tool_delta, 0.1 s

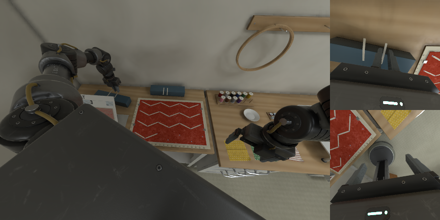R 292 412 105, 0 100 0, 85 0 -53, 110. L -383 638 619, 1 100 1, 96 0 -27, 16. Base. Head 32 56. Camera 1520, 0 83 56, 100 0 0

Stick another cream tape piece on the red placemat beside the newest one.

R500500500 L500500508501499500500
